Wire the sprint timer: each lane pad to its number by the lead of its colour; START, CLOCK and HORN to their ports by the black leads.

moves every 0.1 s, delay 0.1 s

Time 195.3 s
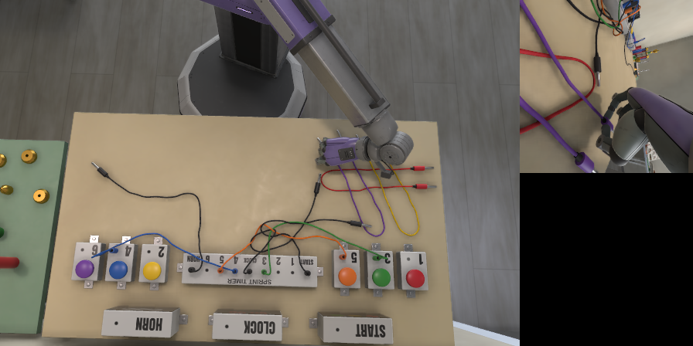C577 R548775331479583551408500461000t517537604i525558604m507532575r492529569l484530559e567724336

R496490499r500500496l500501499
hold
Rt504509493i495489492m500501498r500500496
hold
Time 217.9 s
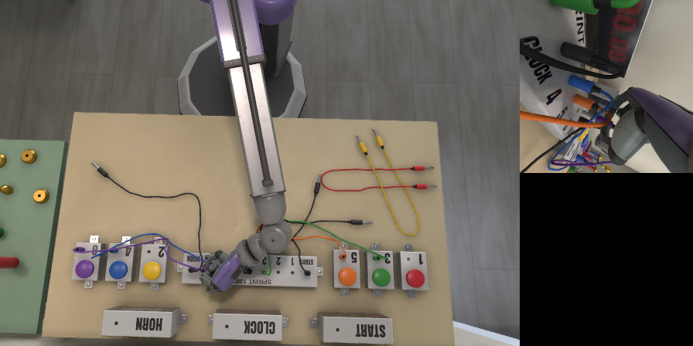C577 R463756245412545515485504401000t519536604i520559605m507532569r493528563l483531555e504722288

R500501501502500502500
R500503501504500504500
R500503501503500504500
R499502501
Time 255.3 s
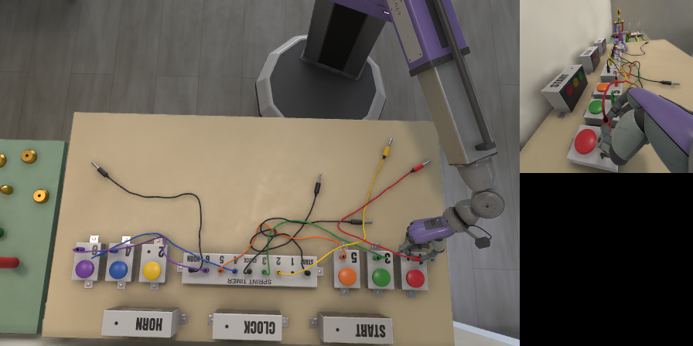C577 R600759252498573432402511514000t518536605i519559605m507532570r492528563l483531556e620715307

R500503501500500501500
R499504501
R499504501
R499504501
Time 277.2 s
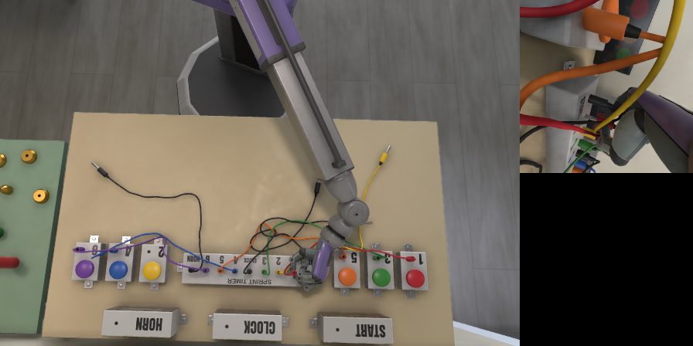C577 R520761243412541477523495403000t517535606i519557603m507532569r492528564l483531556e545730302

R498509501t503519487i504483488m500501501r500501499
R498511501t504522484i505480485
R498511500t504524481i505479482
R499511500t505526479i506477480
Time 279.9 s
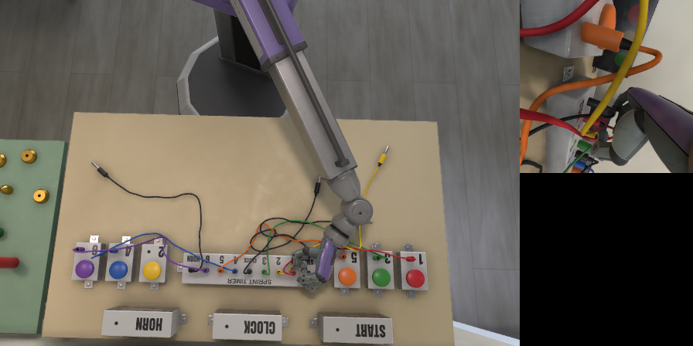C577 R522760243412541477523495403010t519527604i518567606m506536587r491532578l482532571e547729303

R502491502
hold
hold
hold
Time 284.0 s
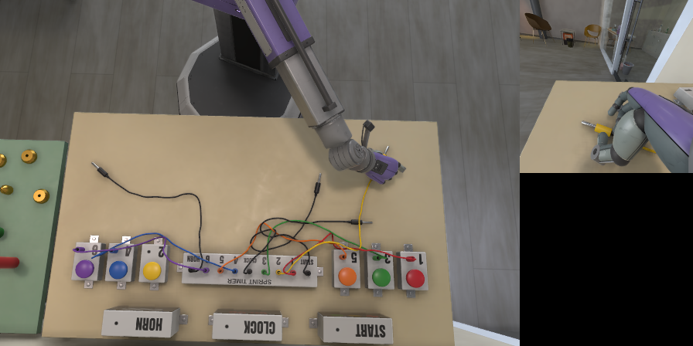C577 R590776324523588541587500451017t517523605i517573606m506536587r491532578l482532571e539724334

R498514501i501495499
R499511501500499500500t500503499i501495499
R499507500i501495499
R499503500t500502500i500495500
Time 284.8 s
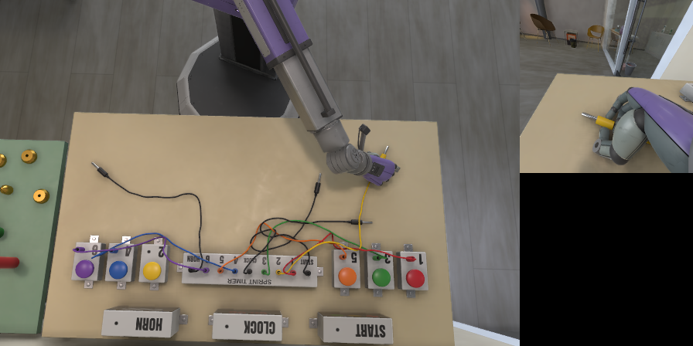C577 R589781324522588542588500453003t518531604i519560604m506536587r491532578l482532571e539729333

Rt500504500i501496499
R500499501t500504498i501495497m500500499r500499499l501500500
R500497501t501516491i503485489m500499496r500499496l501499497
R499493501t503524484i505478481m500498496l502499496
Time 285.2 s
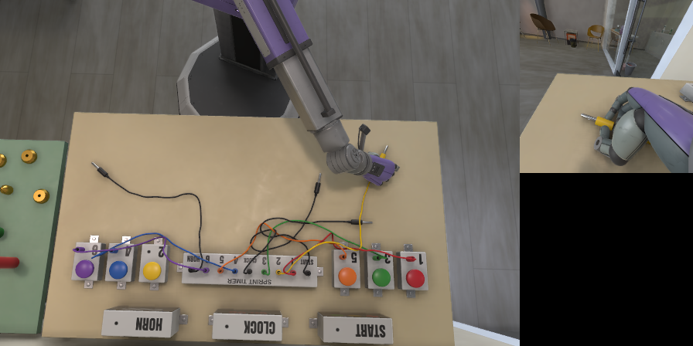C577 R589781324522588542588500453000t518534604i519558604m506536586r491531578l482532570e539729333

R498487500t502519488i504482486m500498496r500499496
R496482499t502518489i503485491m500498496r500499496l502500496
R494479498t501515491i502489494m500498496r500499496l502499496
R494483498i502488493m500499496r500499496l501499496
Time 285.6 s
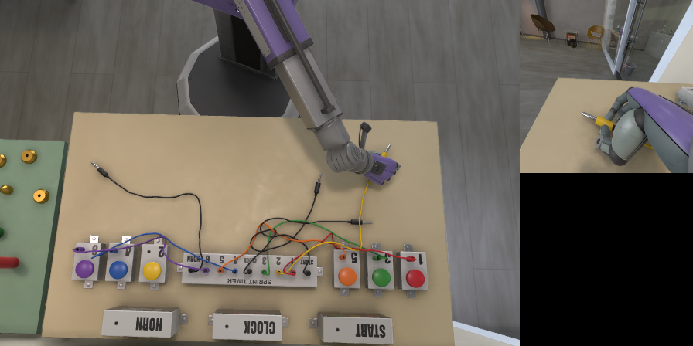C577 R588776324522588541588500453000t518535605i519556603m506534581r491530573l483531565e538725333

Rt501514490m501499496r500499496l501500496
R499497500i502487491m501499496r500499496l501500496
Rm500499496r500499496
Rm500499496r500499496l500500497
R498497501499500500500t502514489m500500496r500500496
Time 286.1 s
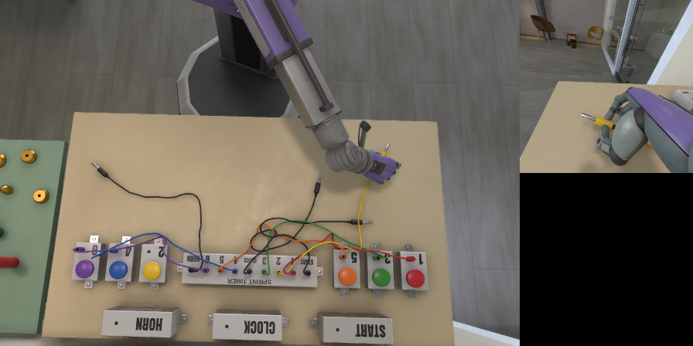C577 R587773324522588542588500453000t518535605i520557604m507532575r492529569l483530559e537722333

R494490500497499503500
R489481499494498507500
R481473498491498512500m500500498r500500497l501501500
R472468498488497515500
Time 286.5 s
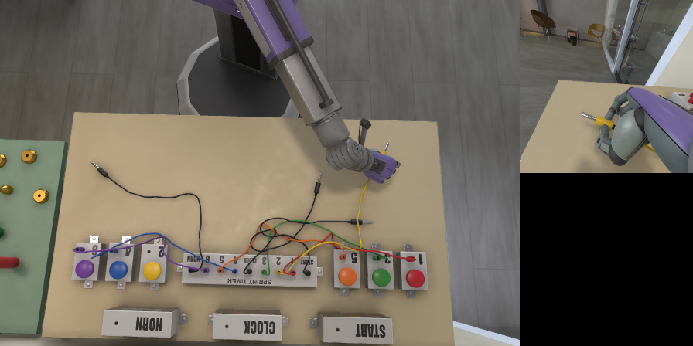C577 R585770323518591538589502454000t518535605i520557604m507532571r492529566l483530557e537717334

R458468496486497518500t502517487i503484489
R447470494486498521500t502520484i503482487
R439474492487500522500t502522481i504480484
R436476491487501522500t503525479i506478482
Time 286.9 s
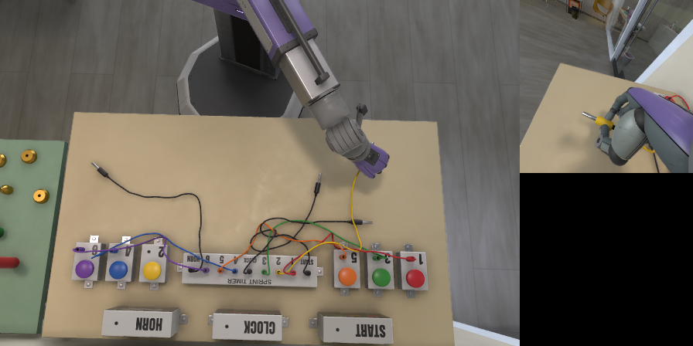C577 R569758321495598522589514456000t519535605i519557603m507532570r492528564l483531556e532701340

R435478490488501521500t503527476i506476479
R435479490488502521500t503528474i506476477
R434480491488504521500
R434480490488505521500t504527474
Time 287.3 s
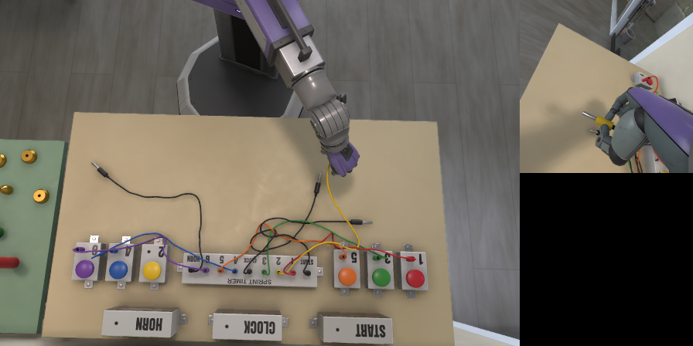C577 R544750316469595506582530450000t518536605i519557603m507532570r492528564l483531556e522690346

R436481484488505520500
R438481477488506519500
R439484472488507518500
R439486469487507517500
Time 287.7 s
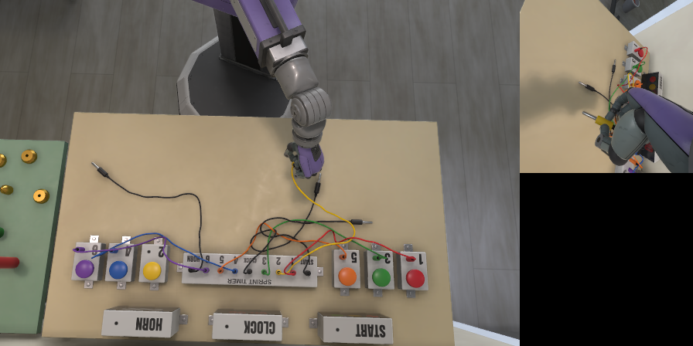C577 R518742309446584494568540439000t519536605i519557603m507532570r492528564l483531556e513685349

R438489469486507515500i506476479
R437491470486507514500
R435494472485507513500
R435495473485506512500
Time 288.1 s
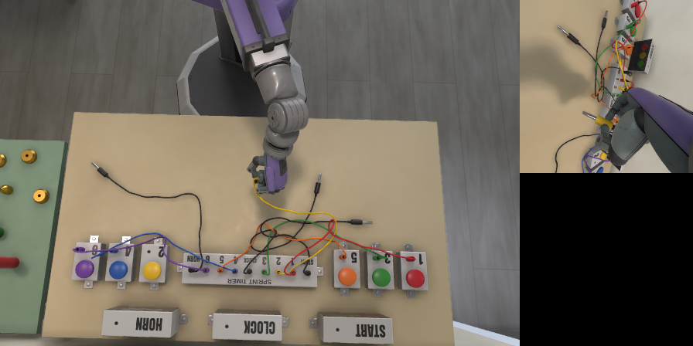C577 R493736297429569487553540426000t519536605i519557603m507532570r492528564l483531556e503685345

R435496474484505510500t503529475i507474475
R435496475484505509500
R435497474484504507500
R436497472484503505500
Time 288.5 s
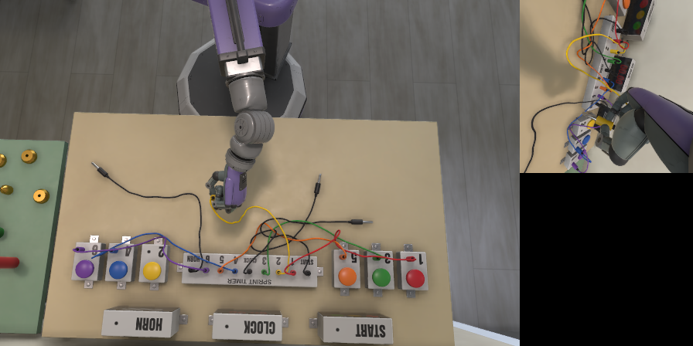C577 R467734285419556480542530414000t518536605i519557603m507532570r492528564l483531556e489691342

R437499468484501503500
R438502465484500501500
R443511463485499498500
R448520463487499497500
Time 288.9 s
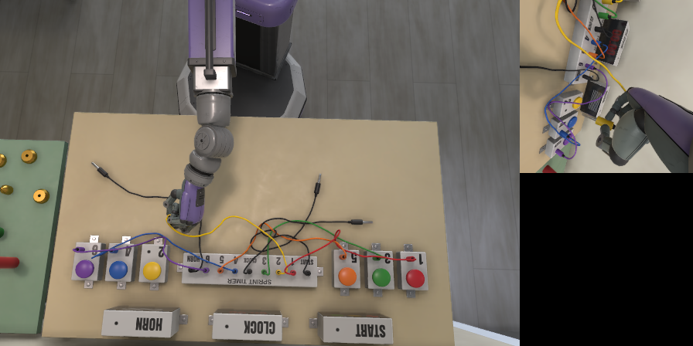C577 R443733272417547472539513409000t518536605i519557603m507532570r492528564l483531556e472697336

R460532468491499497500
R472539474
R483540482
R490536489
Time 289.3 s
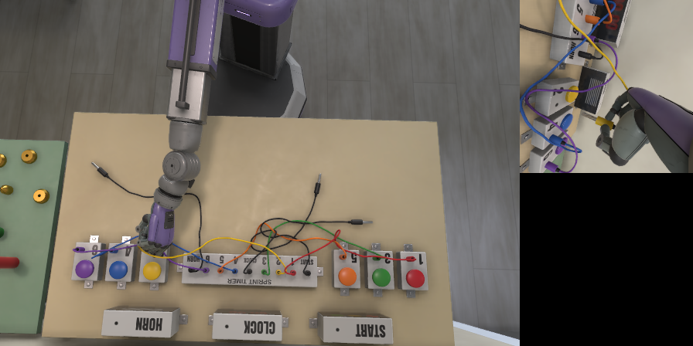C577 R427744259419546465540500408000t518536605i519557603m507532570r492528564l483531556e458710325

R494529493
R496521496t504526478i506476479r500500498
R498511498t503522482i505479483m500500498r500500497l500500498
R499504500t502518486i504482487
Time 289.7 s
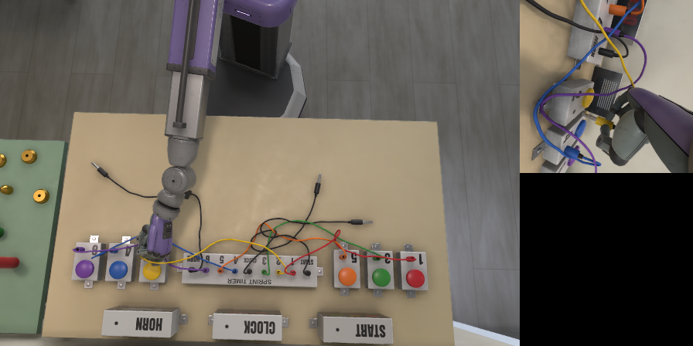C577 R424757255419546465540500408000t518536606i519557603m507532570r492528564l483531556e455721321

Rt501515489i503485490l500500499
Rm500500501r500500499l501500501
hold
hold
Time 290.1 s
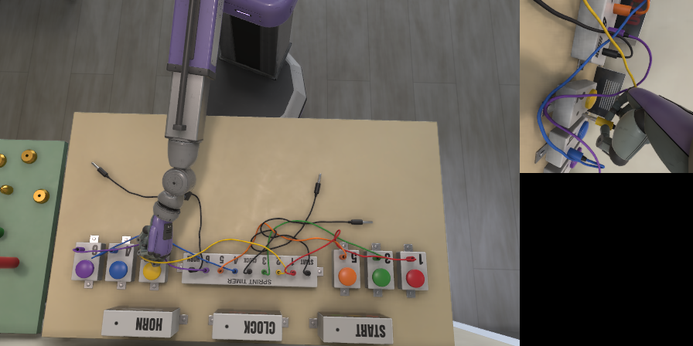C577 R424758254419546465540500408000t517536606i519557604m507532569r492528562l483531554e455722320

hold
hold
Rr499501500l500500502
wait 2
R500500502
R500502503499500499500
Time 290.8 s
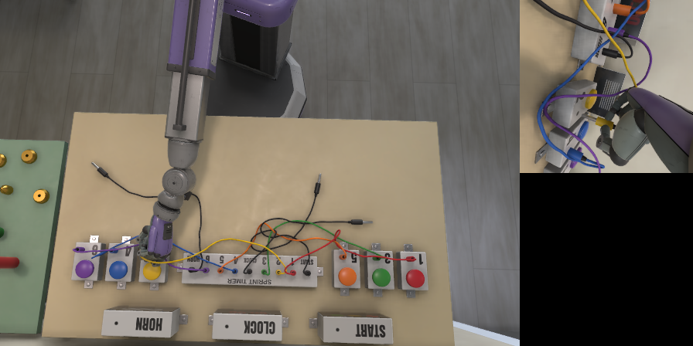C577 R424758254419546465540500408000t517536606i519557604m507532569r492529564l483531556e455722320

R500503503
R499503502
R499503501
R499504501
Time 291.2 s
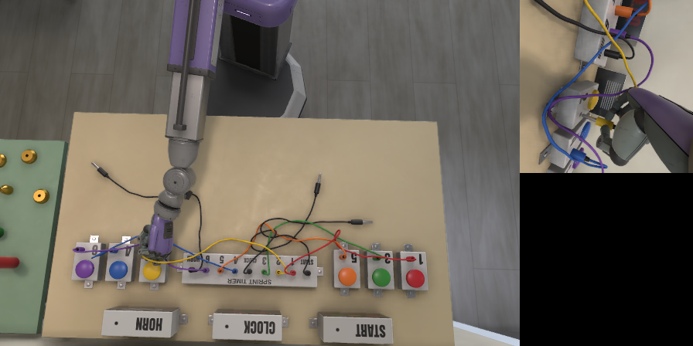C577 R424760255419547464540499408000t517536606i519557604m507532569r492529564l483531556e455723321

R499504501
R499503501
R500502501
hold
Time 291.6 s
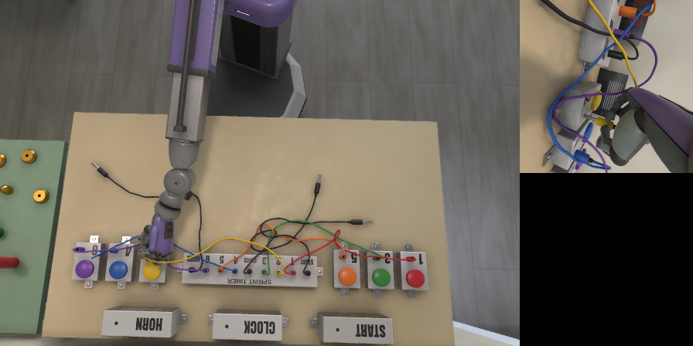C577 R424761255419547464540499408000t517536606i519557604m507532569r492529564l483531556e455725321

hold
hold
R499501501
R499503501
R499506501
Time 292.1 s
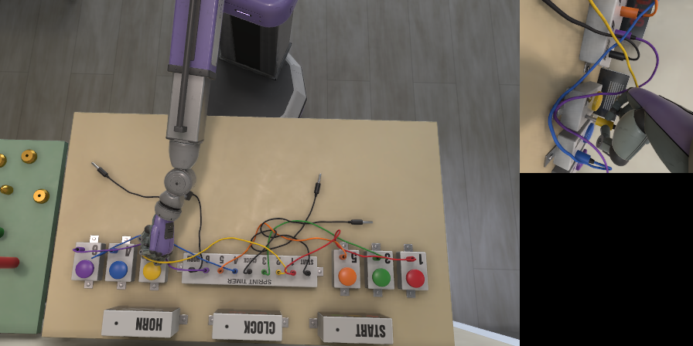C577 R424762255419547464540499408000t517536606i519557604m507532569r492529564l483531556e455725321

R499508501
R498510501t503517488i503483488r500500499
R498511500t503520486i504481486
R498508500t504522483i505479483
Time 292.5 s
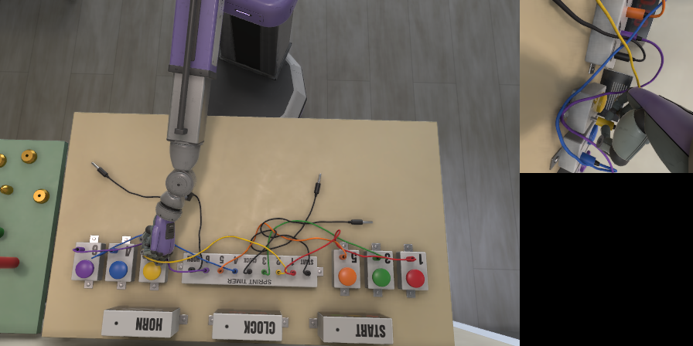C577 R424765255419547464540499408000t516536605i520557604m507532569r492529564l483531556e454728321

Rt505525480i506477480
Rt506527477i506476477
Rt506529474i507474474
hold
hold
